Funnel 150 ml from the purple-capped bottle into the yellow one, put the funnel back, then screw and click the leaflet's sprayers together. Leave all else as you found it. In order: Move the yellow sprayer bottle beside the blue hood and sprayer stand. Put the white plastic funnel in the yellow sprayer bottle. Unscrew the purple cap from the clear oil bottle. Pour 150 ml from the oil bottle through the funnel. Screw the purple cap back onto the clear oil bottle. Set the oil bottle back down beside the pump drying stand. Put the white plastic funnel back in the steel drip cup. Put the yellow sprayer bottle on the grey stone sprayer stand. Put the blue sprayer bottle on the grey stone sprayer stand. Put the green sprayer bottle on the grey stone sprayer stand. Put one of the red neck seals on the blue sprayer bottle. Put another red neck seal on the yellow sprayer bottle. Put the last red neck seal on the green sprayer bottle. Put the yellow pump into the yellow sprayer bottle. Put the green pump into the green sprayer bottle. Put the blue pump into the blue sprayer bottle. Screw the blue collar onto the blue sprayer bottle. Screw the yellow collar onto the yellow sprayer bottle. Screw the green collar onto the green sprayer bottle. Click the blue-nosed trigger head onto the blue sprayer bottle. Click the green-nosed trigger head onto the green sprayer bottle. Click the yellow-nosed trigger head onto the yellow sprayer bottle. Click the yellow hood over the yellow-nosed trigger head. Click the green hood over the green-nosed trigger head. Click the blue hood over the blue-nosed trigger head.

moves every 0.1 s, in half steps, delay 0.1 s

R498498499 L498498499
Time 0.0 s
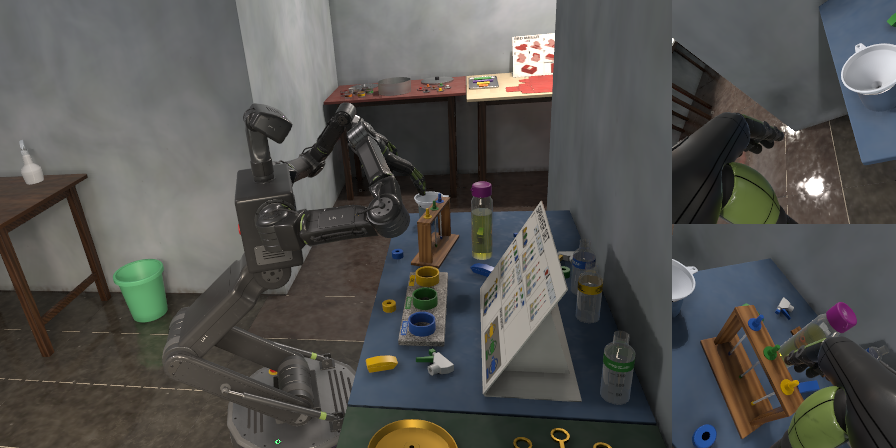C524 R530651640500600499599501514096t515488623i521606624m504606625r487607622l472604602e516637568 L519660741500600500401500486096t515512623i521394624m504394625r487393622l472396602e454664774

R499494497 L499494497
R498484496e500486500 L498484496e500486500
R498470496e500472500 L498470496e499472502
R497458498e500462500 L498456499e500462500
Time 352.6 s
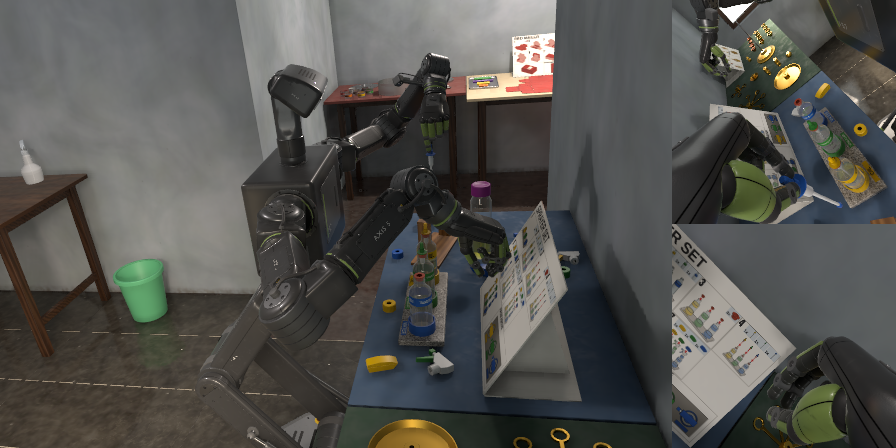C524 R555629478510600500599490504004t515537625i524556625m506556625r490540566l479540560e470615434 L548610613499600496524504597000t515462624i516444625m506455563r490457556l478458550e527614683

L465498374497504501500e562484434
L466500377497506501500
L465502374499506502500
L467504375497506501500
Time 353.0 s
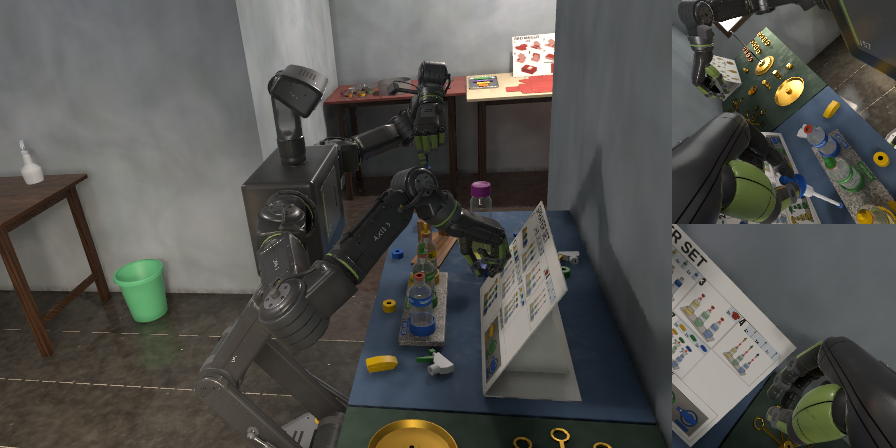C524 R555629478510600500599490504004t515537625i524556625m506556625r490540566l479540560e470615434 L541610586499600496528504596000t515462624i516444625m506455563r490457556l478458550e541611668

L467510375498506499500
L468520381498506499500e540486403
L467530383498508499500e531488405
L469534389497508501500
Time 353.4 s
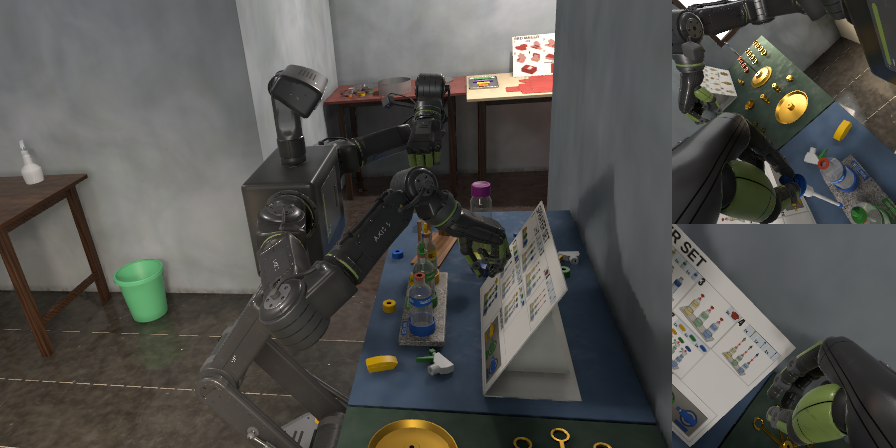C524 R555629478510600500599490504004t515537625i524556625m506556625r490540566l479540560e470615434 L535613559499600497533503594000t515462624i516444625m506455563r490457556l478458550e552607647

L473532401497508501500
L480524426
L489516456498504499500
L495508482
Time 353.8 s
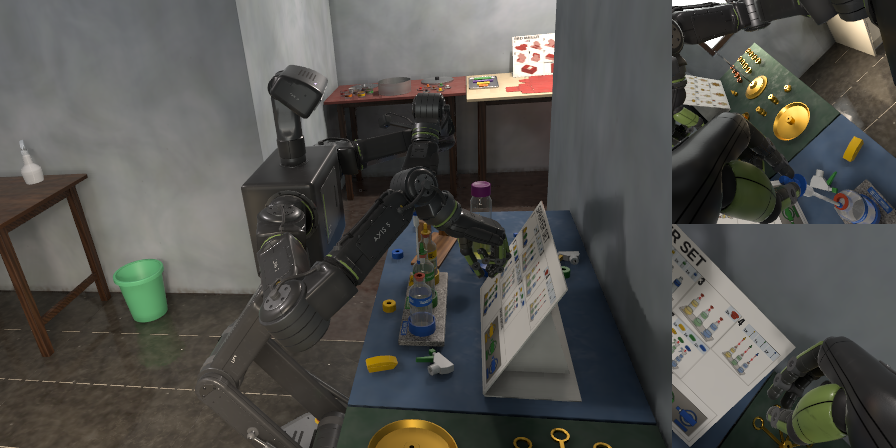C524 R555629478510600501599490504004t515537625i524556625m506556625r490540566l479540560e470615434 L530619540498600497538503593000t515462624i516444625m506455563r490457556l478458550e556606629

L499502497
hold
hold
hold
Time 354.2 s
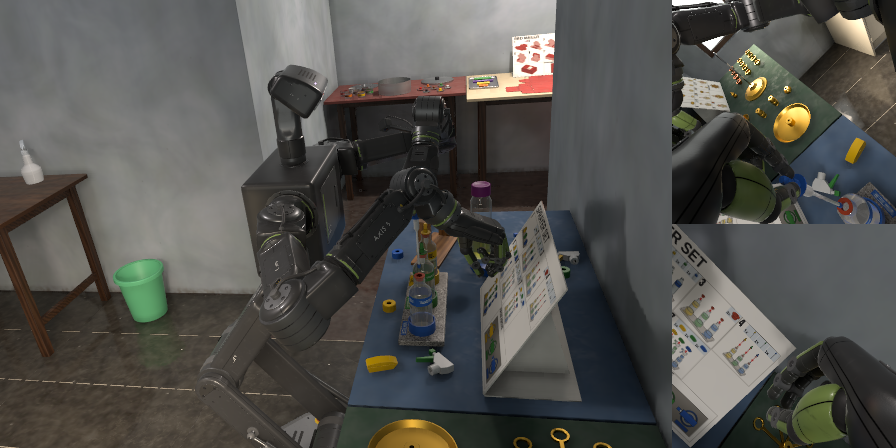C524 R555629478510599500599490504004t515537625i524556625m506556625r490540566l479540560e470615434 L529620538499600496538504592000t515462624i516444625m506455563r490457556l478458550e556607626

hold
L498498503
hold
L498498506
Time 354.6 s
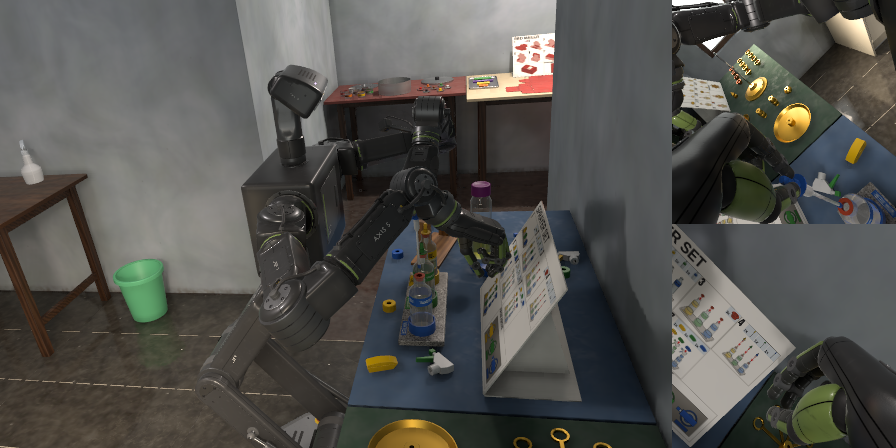C524 R555629478510600500599490504004t515537625i524556625m506556625r490540566l479540560e470615434 L530620538499600496538504592000t515462624i516444625m506455563r490457556l478458550e556607626

hold
hold
hold
L499504502497500501500
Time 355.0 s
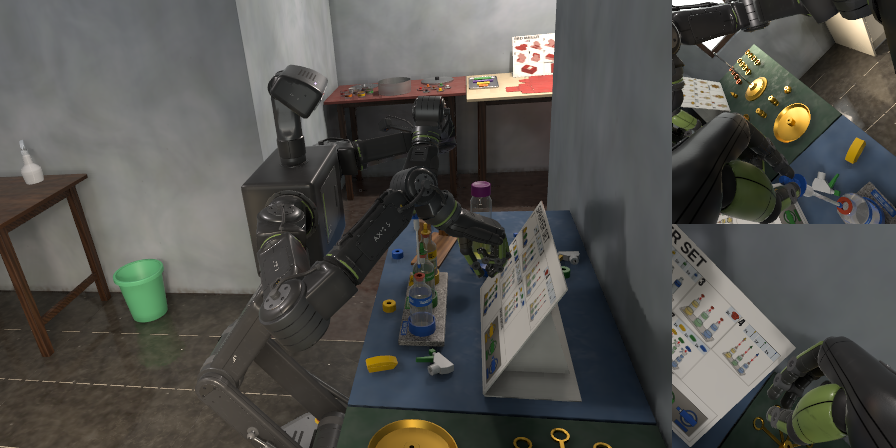C524 R555629478510600500599490504004t515537625i524556625m506556625r490540566l479540560e470615434 L530620538499600496538504592000t515462624i516444625m506455563r490457556l478458550e556607627

L498512503
L498524503497500501500
L498538503497500501500
L498550503
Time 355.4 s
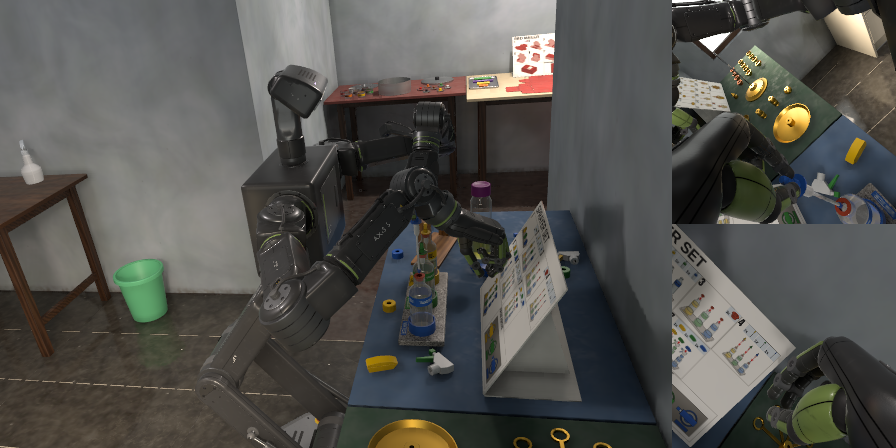C524 R555629478510600500599490504004t515537625i524556625m506556625r490540566l479540560e470615434 L529624538498600494538506592000t515462624i516444625m506455563r490457556l478458550e556609628

L499556502
L499558502
L499558502
L498558503e497530512
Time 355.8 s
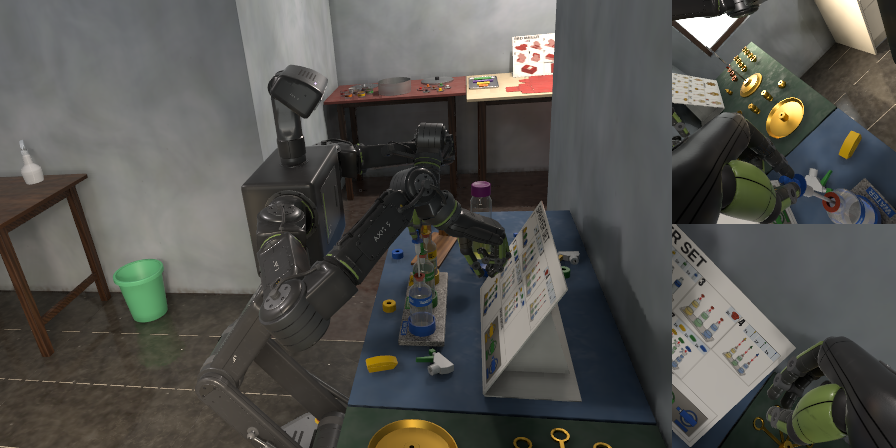C524 R555629478510600500599490504004t515537625i524556625m506556625r490540566l479540560e470615434 L530637538498600494538506592000t515462624i516444625m506455563r490457556l478458550e556617630

L498556503
L498558503
L499556502
L499546502
